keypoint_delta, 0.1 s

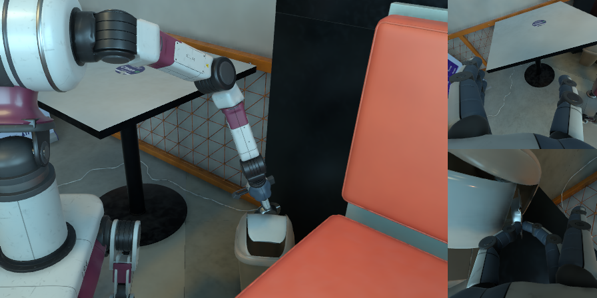R 156 933 1213, 23 91 33, -38 -23 90, 0, tips 0 -8 144, 23 87 142, 0 6 146, -23 87 142. L -953 392 1271, 63 38 67, 61 28 -74, 126, tips 0 76 145, 23 -74 147, 0 -74 147, -23 -74 147. Camera 1334, 1 50 86, 100 -1 0

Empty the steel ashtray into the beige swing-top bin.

R486501520519499473519505474t500511495i500503498m500474483r500503498 L500500500
